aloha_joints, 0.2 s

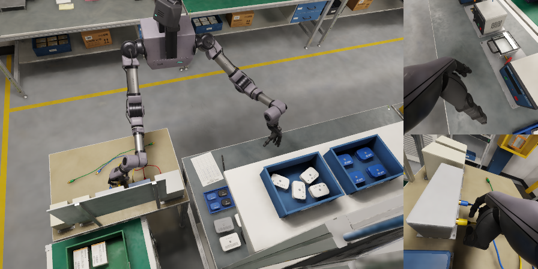R joints 41 5 38 -31 -76 114, 627 -424 42, 26 3 -97, -26 -96 -10, 11, tips 15 28 108, 22 64 109, 5 43 75, -11 40 66, -27 37 60. L joints 45 37 61 -162 89 -92, 645 511 225, 43 -35 -83, 9 -90 42, 96, tips 15 12 123, 26 -106 124, 5 -106 125, -16 -106 122, -40 -102 103. Torso joints 484. Base. Camera 1245 -206 1561, -48 20 -85, 25 96 9
[0.785, 0.652, 1.068, -2.827, 1.558, -1.603, 1.00, 0.015, 0.012, 0.123, 0.026, -0.106, 0.124, 0.005, -0.106, 0.125, -0.016, -0.106, 0.122, -0.040, -0.102, 0.103, 0.720, 0.082, 0.665, -0.542, -1.329, 1.990, 0.11, 0.015, 0.028, 0.108, 0.022, 0.064, 0.109, 0.005, 0.043, 0.075, -0.011, 0.040, 0.066, -0.027, 0.037, 0.060, 0.484, 0.000, 0.000, 0.000]

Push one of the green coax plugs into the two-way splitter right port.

[0.786, 0.652, 1.067, -2.827, 1.558, -1.603, 1.00, 0.015, 0.012, 0.123, 0.026, -0.105, 0.124, 0.005, -0.106, 0.125, -0.016, -0.106, 0.122, -0.040, -0.102, 0.103, 0.702, 0.084, 0.717, -0.535, -1.352, 1.964, 0.11, 0.015, 0.027, 0.108, 0.023, 0.064, 0.109, 0.005, 0.043, 0.075, -0.012, 0.040, 0.065, -0.027, 0.037, 0.059, 0.484, 0.000, 0.000, 0.000]
